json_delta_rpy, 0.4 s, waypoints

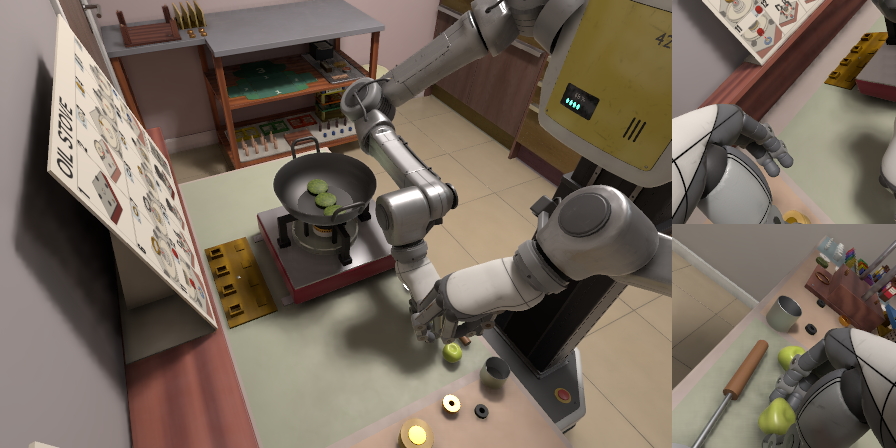R 445 38 20, 0 0 -100, 0 100 0, 28, tips 15 26 134, 25 69 135, 7 71 136, -11 45 66. L 510 150 203, 0 0 -100, -93 36 -1, 54, tips 13 -16 134, 25 -86 136, 7 -86 136, -11 -44 71. Base. Camera 799 350 699, -32 -64 -69, -90 44 1

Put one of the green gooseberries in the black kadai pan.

{"right": {"position": {"x": 1.2, "y": -2.4, "z": 28.5}, "grip": 0.13, "thumb": {"thumb_x": 0.7, "thumb_y": 5.2, "thumb_z": -0.9}, "index": {"index_x": -0.5, "index_y": -2.6, "index_z": -0.7}, "middle": {"middle_x": 0.0, "middle_y": -3.3, "middle_z": -0.9}, "ring": {"ring_x": 0.0, "ring_y": 0.2, "ring_z": -0.3}}, "left": {"position": {"x": 0.0, "y": -0.1, "z": 0.0}, "thumb": {"thumb_x": 0.1, "thumb_y": 0.0, "thumb_z": 0.0}, "index": {"index_x": 0.0, "index_y": -0.2, "index_z": 0.0}, "middle": {"middle_x": 0.0, "middle_y": 0.1, "middle_z": 0.0}, "ring": {"ring_x": 0.0, "ring_y": 0.2, "ring_z": -0.4}}, "base": {"forward": 0.0, "left": 0.1, "turn_left": 0.0}}
